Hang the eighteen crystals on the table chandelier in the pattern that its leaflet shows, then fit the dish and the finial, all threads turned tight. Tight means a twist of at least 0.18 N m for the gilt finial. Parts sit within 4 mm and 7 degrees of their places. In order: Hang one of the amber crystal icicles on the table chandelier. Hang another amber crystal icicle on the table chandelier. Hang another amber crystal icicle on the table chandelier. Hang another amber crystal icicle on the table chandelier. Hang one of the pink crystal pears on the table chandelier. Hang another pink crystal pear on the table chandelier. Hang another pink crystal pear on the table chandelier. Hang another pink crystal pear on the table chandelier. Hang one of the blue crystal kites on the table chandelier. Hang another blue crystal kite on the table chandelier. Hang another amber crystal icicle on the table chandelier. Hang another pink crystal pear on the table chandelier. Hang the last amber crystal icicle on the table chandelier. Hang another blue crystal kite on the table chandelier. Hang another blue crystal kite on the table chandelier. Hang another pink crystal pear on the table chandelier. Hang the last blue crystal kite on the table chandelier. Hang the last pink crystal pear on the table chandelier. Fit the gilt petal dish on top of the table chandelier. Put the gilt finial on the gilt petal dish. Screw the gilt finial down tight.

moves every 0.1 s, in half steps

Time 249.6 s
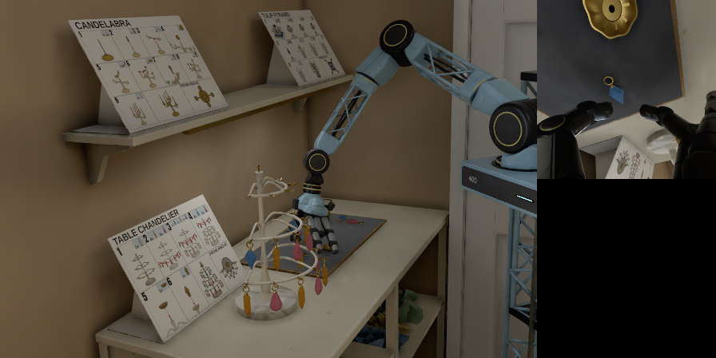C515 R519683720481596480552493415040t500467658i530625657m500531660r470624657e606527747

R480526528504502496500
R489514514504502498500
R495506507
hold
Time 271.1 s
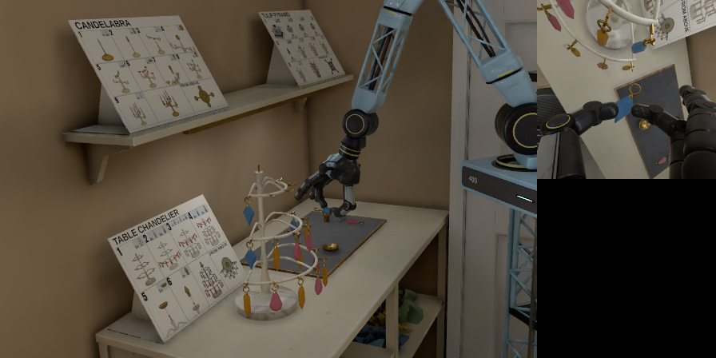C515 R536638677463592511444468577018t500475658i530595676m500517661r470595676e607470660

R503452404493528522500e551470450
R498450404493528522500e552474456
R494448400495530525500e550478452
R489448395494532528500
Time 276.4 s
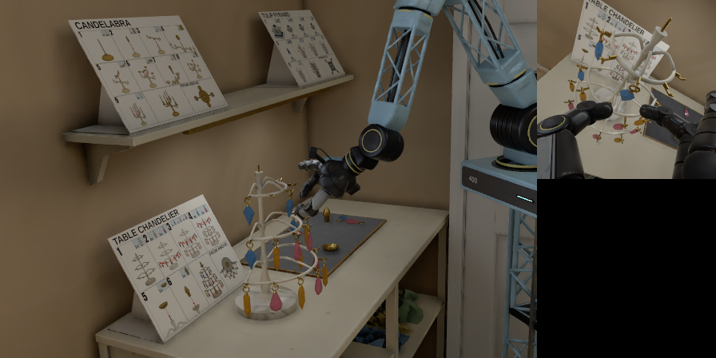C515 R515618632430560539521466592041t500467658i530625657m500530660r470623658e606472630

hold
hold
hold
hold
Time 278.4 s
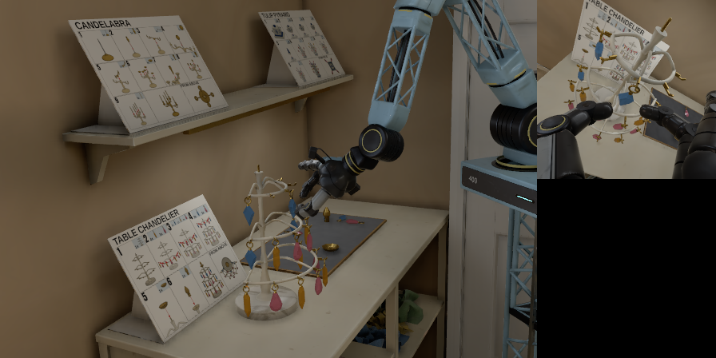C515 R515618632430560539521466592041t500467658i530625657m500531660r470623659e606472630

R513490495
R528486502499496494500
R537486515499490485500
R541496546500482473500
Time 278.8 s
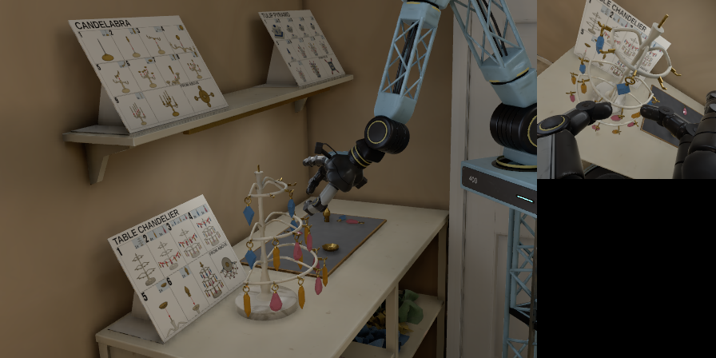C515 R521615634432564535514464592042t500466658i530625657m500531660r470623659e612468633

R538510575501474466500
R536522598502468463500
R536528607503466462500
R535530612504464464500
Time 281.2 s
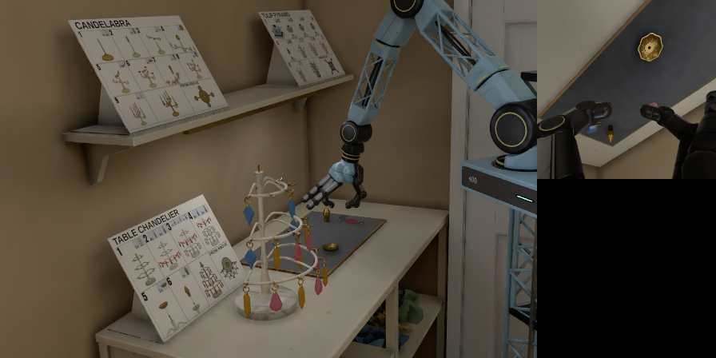C515 R555666766478597512407483466042t500466658i530625657m500531660r470623659e611494723

R528550607513450498500
R528550604512450501500
R533552604513450503500
R535552604513452504500
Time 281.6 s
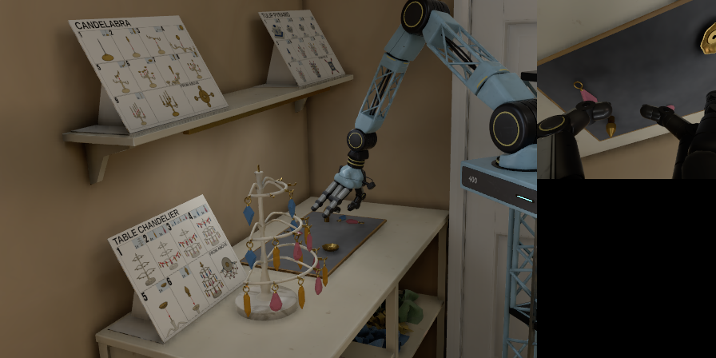C515 R561676788475596511426489434042t500466658i530625657m500531660r470623659e623508743

R534552597513452504500
R534546588513458507500
R529536570510468506500
R521524550508478507500
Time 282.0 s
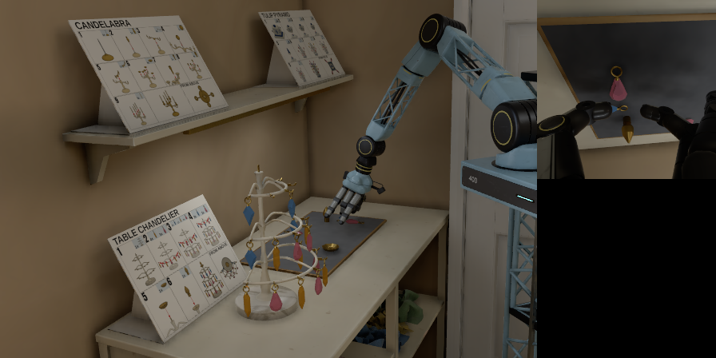C515 R568685804469595511447492415042t500466658i530625657m500531660r470623659e641523759

R509514527504486504500
R506508512504494503500
R503504505
hold
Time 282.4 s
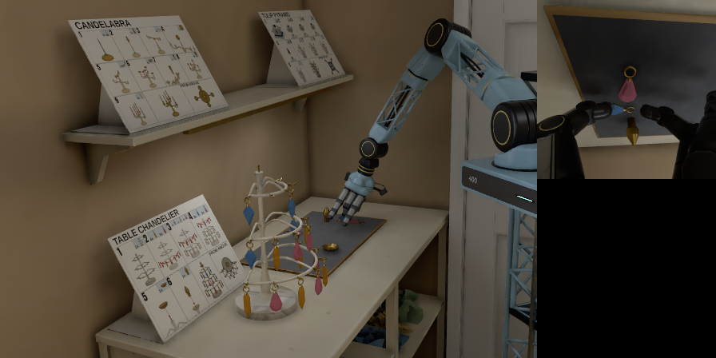C515 R569687807467594511451493413042t500466658i530625657m500531660r470623659e646527762

hold
R502506495
R503512492
R503520492
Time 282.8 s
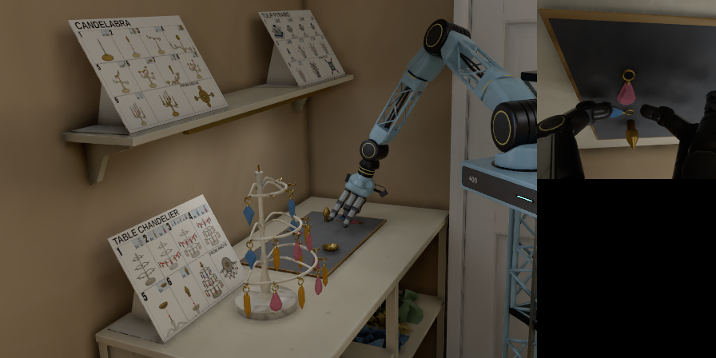C515 R569689806467594511451493413042t500466658i530625657m500531660r470623659e645527763

R504522495
R503524496
R499520498501500502500
R499516498
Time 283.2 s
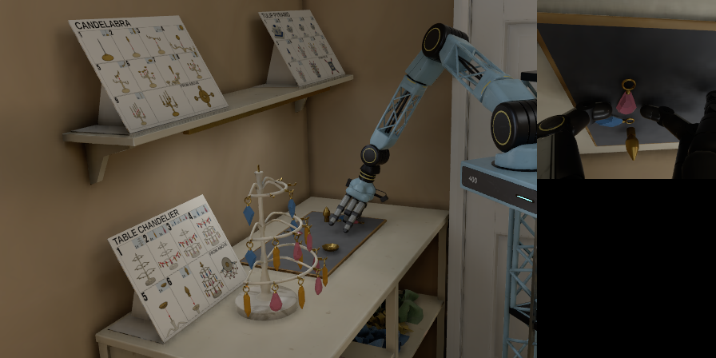C515 R569693806467594512451493413042t500466658i530625657m500531660r470623659e644531764

R499510498
R501508497
hold
R501506497
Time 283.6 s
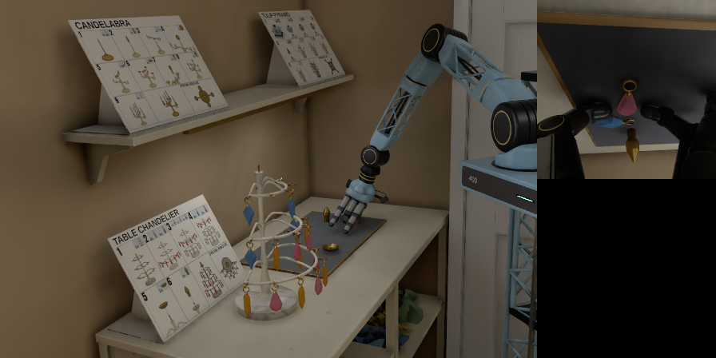C515 R569693806467594512451494413042t500467657i530625657m500531660r470623659e643531764

hold
Rt500502502m500498500r500502498
Rt500505501m500495500
hold
Rt500505501m500495500
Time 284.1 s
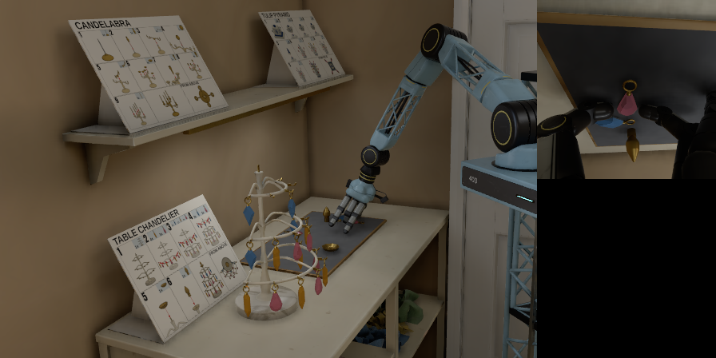C515 R569693806467594512451494413036t500469657i530625657m500528660r470622659e643531764

Rm500495500
Rm500495500
Rt500502501m500495500
Rt500503501m500495500
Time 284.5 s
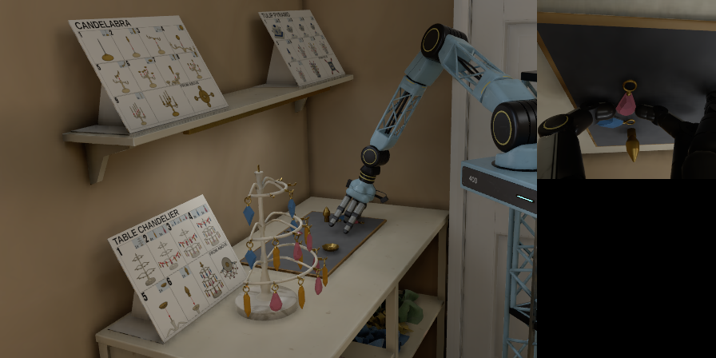C515 R569693806467594512451494413028t500472657i530625657m500523660r470622659e643531764

Rt500504501m500495500
Rt500499500m500499499
Rt500501499i500498502m500496498r500502498
Rt500502499i500494505m500495497r500499501
Rt500503499i500493506m500495498r500497502
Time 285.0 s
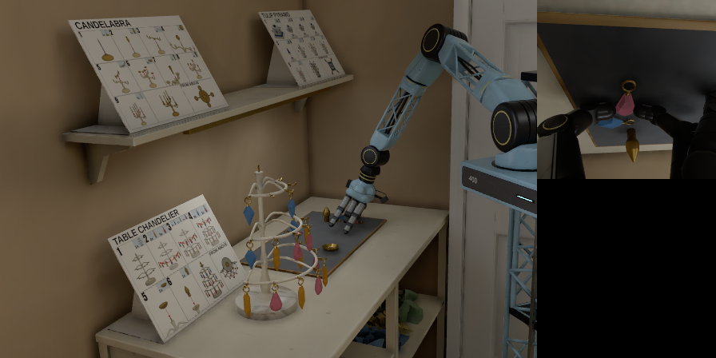C515 R569693806467594512451494413025t500472657i530623658m500520660r470621660e643531764

Rt500503500i500492506r500497503
Ri500492506r500497502
Ri500492506r500495504
hold
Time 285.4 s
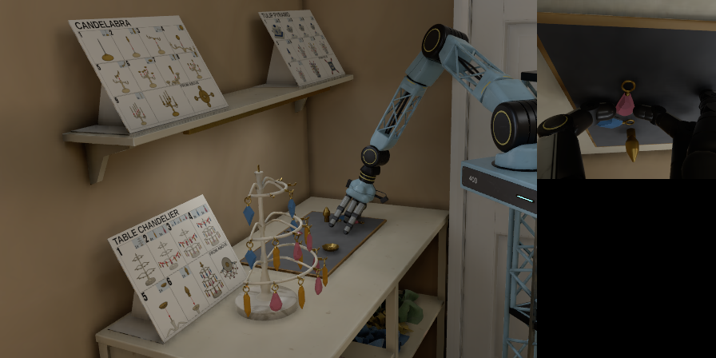C515 R569693806467594512451493413025t500472657i530618663m500520660r470617663e644531764

Ri500493505r500495503
hold
hold
R499498498r500498501
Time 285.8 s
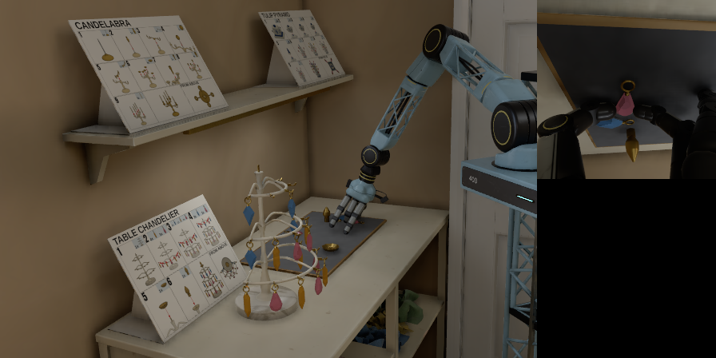C515 R569693806466594511451493413025t500472657i530616664m500520660r470612667e645531764

R499488498
R499470498501498497500
R500454491501494497500t500504499i500496503m500494498r500498502
R496450471497486495500t500505499i500493504r500495504e502458481
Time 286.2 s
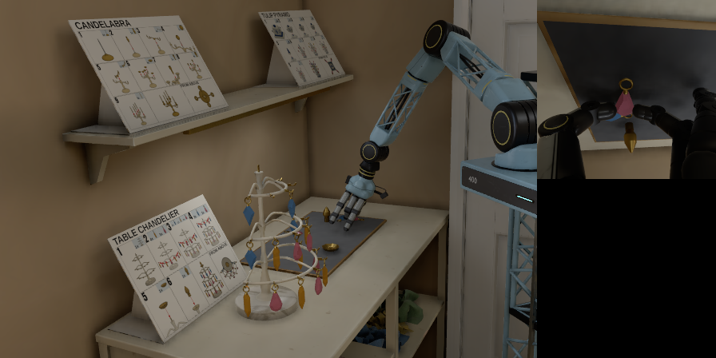C515 R569688805467594511453493412023t500473658i530611667m500519660r470610668e646527762

R494456445495478489500t500503499i500492505m500496499r500493505e495458478
R489460416495470487500i500493504m500495498e486456473
R486458397495466485500t500504498i500493504m500494497r500496502e479450468
R489454385495464485500i500493503m500493497r500497502
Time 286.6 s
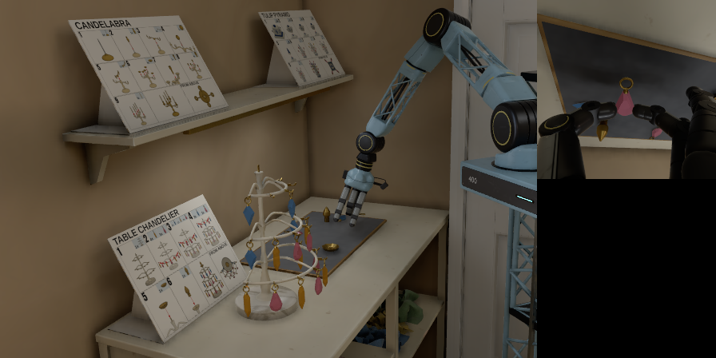C515 R568679790474597502470494405023t500473658i530603672m500519660r470604672e643517757

R488454380496464484500t500505498i500494503m500492497r500496502
R488458376497462486500t500506497i500495502m500491496r500496502
R489458376497464486500i500497502m500490496r500497501
R489458378497464486500r500497501
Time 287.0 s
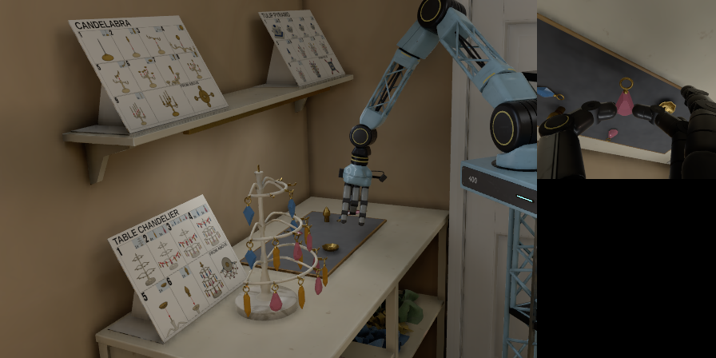C515 R565671765484599496494495400023t500473658i530596675m500519660r470599674e636505747

R489458378499464485500i500498501r500497501
R488460376501464484500r500496502
R488460374502464486500
R488460374502464486500
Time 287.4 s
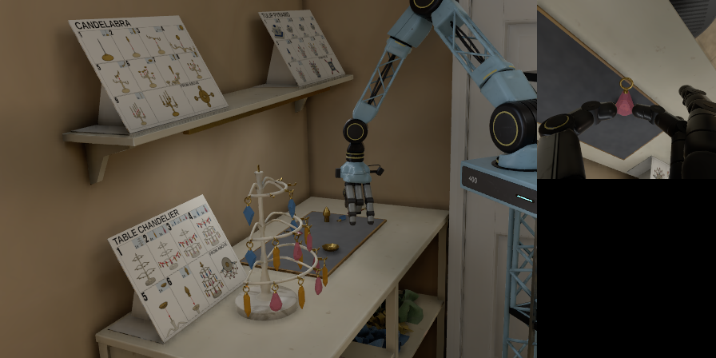C515 R563662740495600494519495402023t500473658i530594676m500519661r470596676e627495734

R491462377502464486500
R491462377504464487500
R489462378504464487500
R487460377507464487500m500492496r500499500
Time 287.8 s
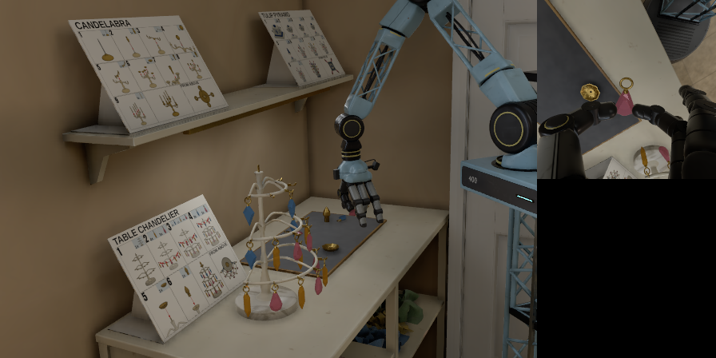C515 R561654714505600498543496410023t500473658i530594676m500519661r470595676e618487719

R488462378507464487500m500491495
R486462379507462487500
R486462379507462487500
R484462380508462489500
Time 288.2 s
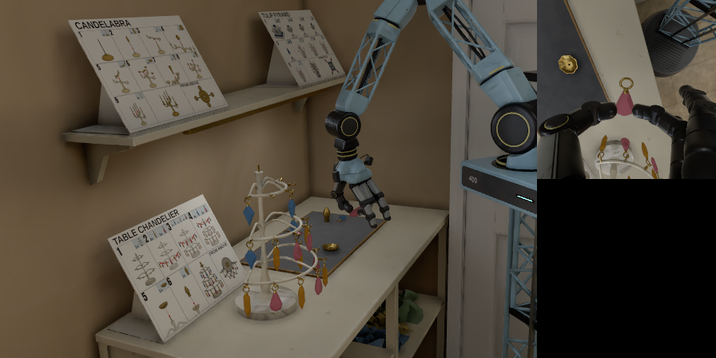C515 R559647690513599506565496424023t500473658i530594676m500519660r470594677e610481703

R484462380511462490500e466488432
R482464381511462490500m500492496
R479464383512462492500t500505498m500493497
R475464385512460492500t500506497m500492496
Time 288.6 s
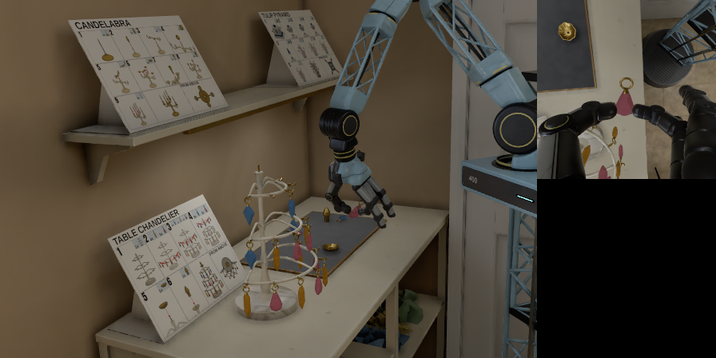C515 R555639666516597518583497444023t500473658i530594676m500519660r470594676e603479688

R471462385514458493500t500505498m500493497
R467462387515458495500t500504498m500494497
R460462390516458496500t500505498m500493497
R455462393516456496500t500506497m500492496
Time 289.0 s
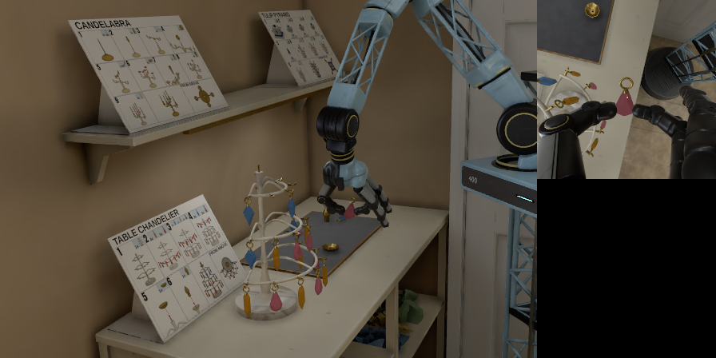C515 R548631643512594533596498471023t500473658i530594676m500519661r470594676e595479673

R446464397516456496500m500491496e454524436
R434464406517456498500m500491495e453528439
R423466411516456501500e455530438
R411466422517456503500e458530440
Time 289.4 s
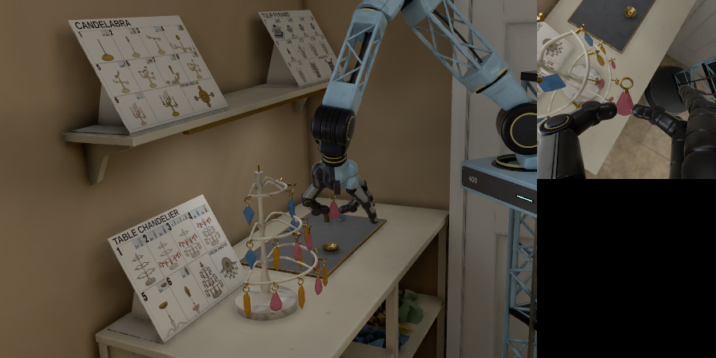C515 R535623623501589545600497502023t500473658i530594676m500519660r470594676e586485660

R401470434516458505500e461532446
R396474450514462506500e467530456
R401478465512468505500e470528468
R421484477507476505500
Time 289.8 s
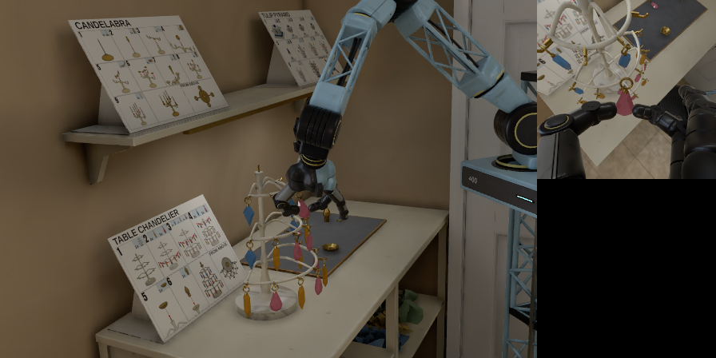C515 R514617611487584553596497528023t500473658i530594676m500519660r470594676e578491651

R443490489505484506500
R464494496503490505500
R479498499502494504500
R489498501t500505498m500494497
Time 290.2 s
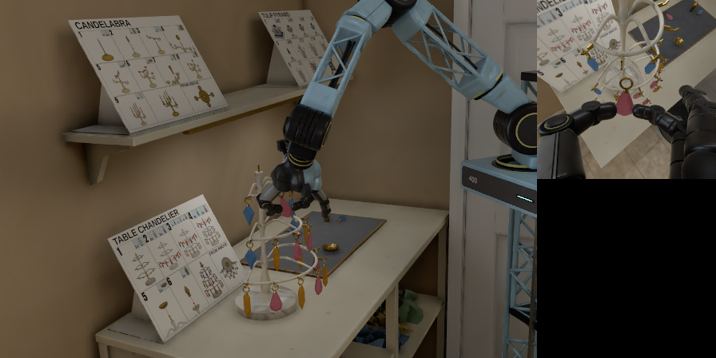C515 R505616609480582554593499536023t500473658i530594676m500519660r470594676e576493649

Rt500503498i500501499m500496498r500502499
Ri500504498r500505498
Ri500506497r500506497
R499502503i500506498r500506497
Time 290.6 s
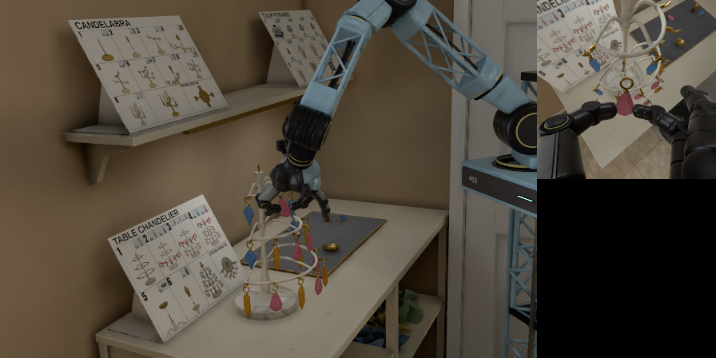C515 R505615610480582554593499536023t500473658i530597675m500519660r470598675e576493649

R495506512500498500500
R489510519501498497500i500503499r500503499
R487510522
R488510520
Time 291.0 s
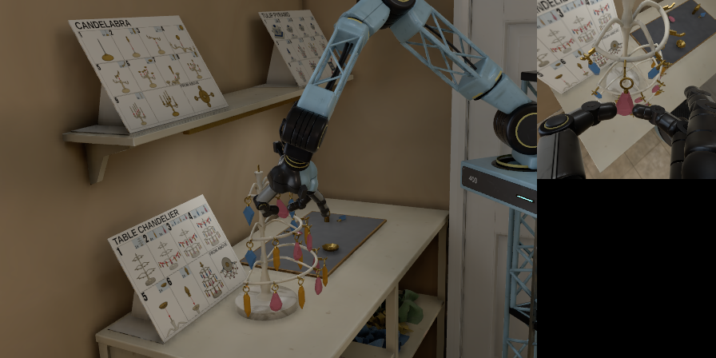C515 R503617613480582554593498537023t500473658i530602673m500519660r470602673e575494650

R492510515500498500500
R495508512
R496510509
R496510506498502501500
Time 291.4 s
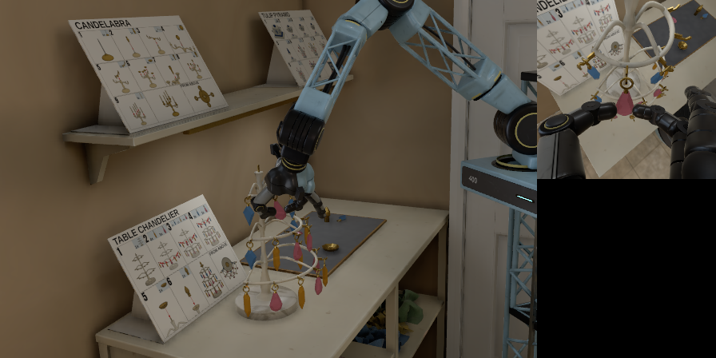C515 R502619615480582554592498538023t500473658i530602673m500519660r470602673e575495651

R497510504
R499508503
R499506503
R499504503499500503500
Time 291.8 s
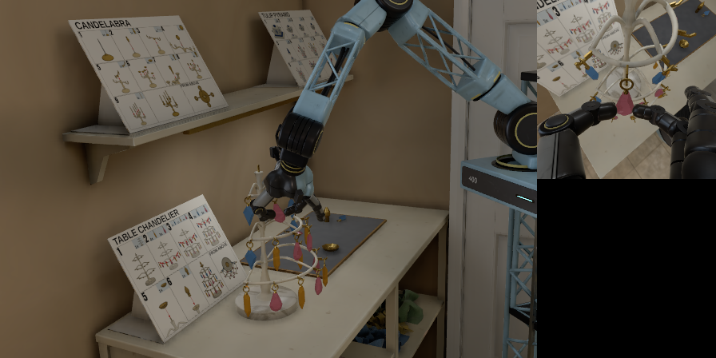C515 R501621616480582553593498537023t500473658i530602673m500519660r470602673e574496651

R499502503
hold
hold
Rt500502499m500497499
Rt500501500m500499500
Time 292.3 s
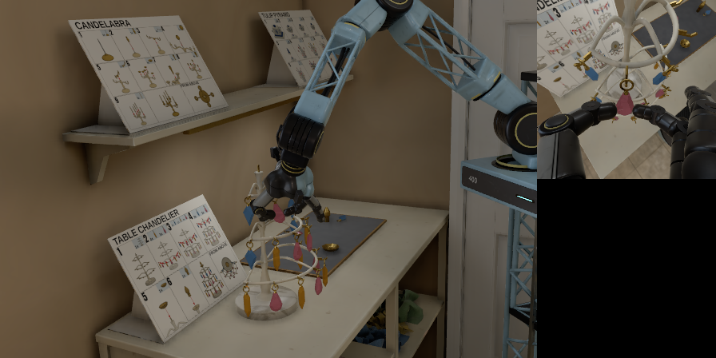C515 R501621616479582553593500537023t500473658i530602673m500519661r470602673e574496651

Rt500499500m500501500
hold
Rt500498500m500501500
Rt500498500m500502500
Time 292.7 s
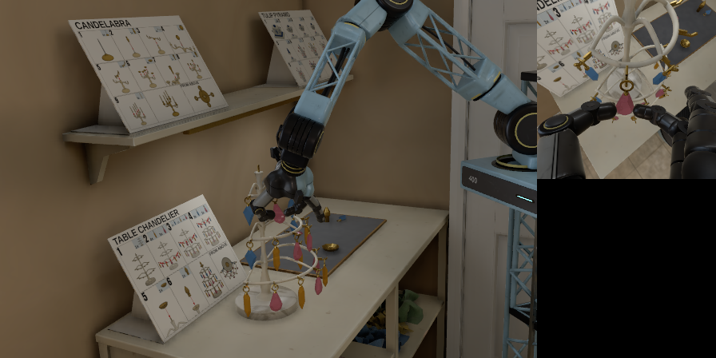C515 R501621616479582553593500537025t500473658i530602673m500520661r470602673e574496651

Rt500496500m500503500
Rt500494500i500507496m500509500r500507496
Rt500492501i500515490m500510500r500514491
Rt500495500i500516489m500508499r500515490
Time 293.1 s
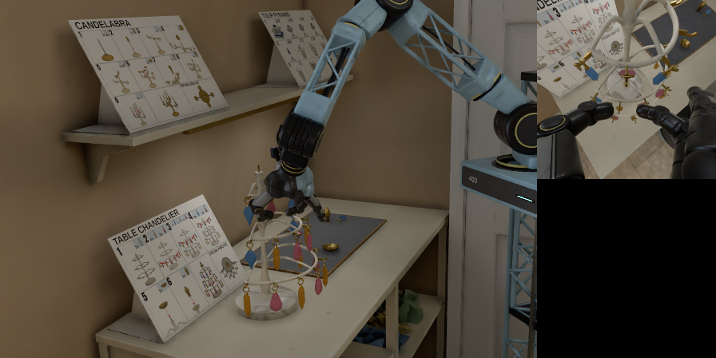C515 R501621616479582553593500537037t500468658i530608670m500527661r470608670e574496652

Rt500498500i500514489r500513490
Ri500510492r500510492
Rt500501500r500507494
Ri500504497
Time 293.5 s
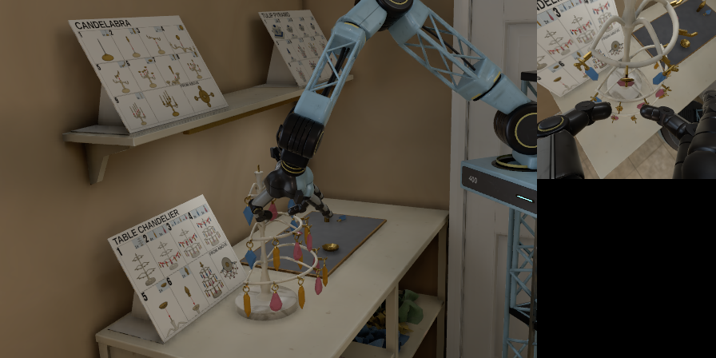C515 R501621616479582553593500537043t500465657i530623659m500531660r470622659e574496652

Rr500502498
Ri500501499
Rr500501499
hold
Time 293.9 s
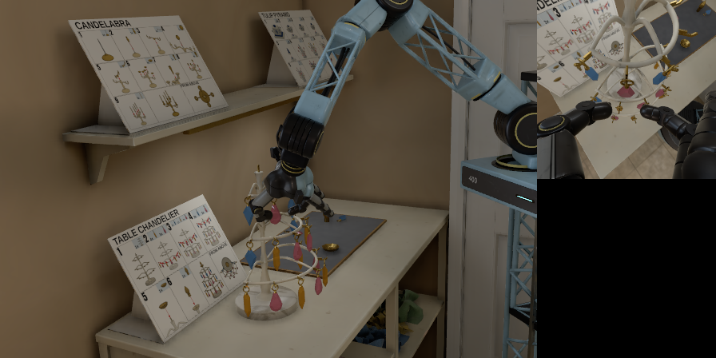C515 R501621616479582553593500537042t500466658i530624657m500531660r470624657e574496652

R501494497e497502504
R504486491502502499500
R518480486502510499500
R536482482503520501500
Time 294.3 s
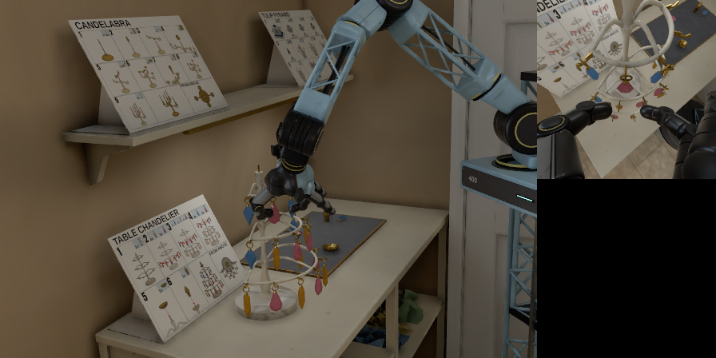C515 R502619615481582554594499535042t500466658i530624657m500531660r470624657e574495651

R559496492503532501500
R579512509502542499500
R592522527498550496500e505494511
R600526537494554496500e510490529
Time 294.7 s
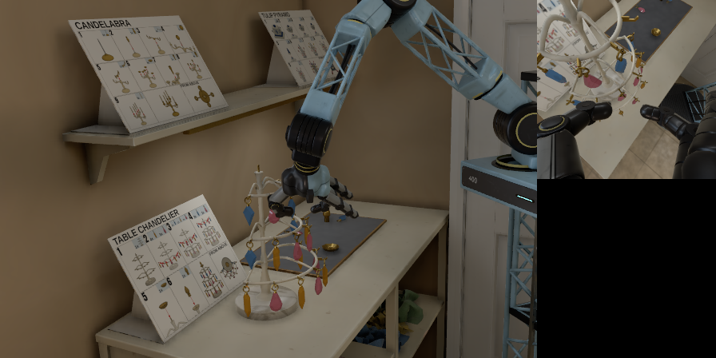C515 R517620616496582557600499508042t500466658i530625657m500531660r470625657e576493649

R600528546492556497500e515486539
R597530554490558498500e520482548
R589532560488558499500
R584530567487558500500
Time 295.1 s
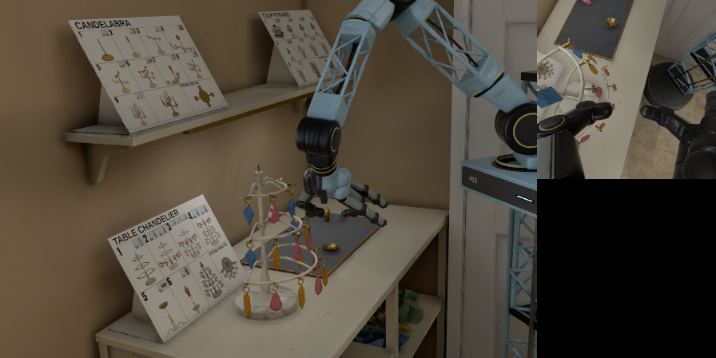C515 R538627626517585549595499469042t500466658i530625657m500531660r470625657e580490658

R578530570487558502500
R575530572488560504500
R568530577489560505500
R561528581488558506500
